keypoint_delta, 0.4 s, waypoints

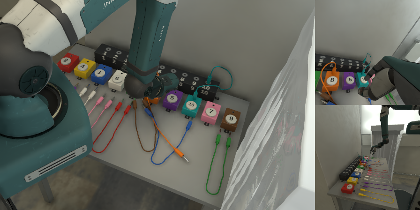R 90 762 735, 0 94 35, 85 -18 50, 12, tips 15 28 125, 15 66 125, 6 44 74. Base. Camera 1653, 7 75 66, 100 -9 0

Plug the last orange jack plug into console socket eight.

R515516456542511418538512437t500500500i500500500m500500500
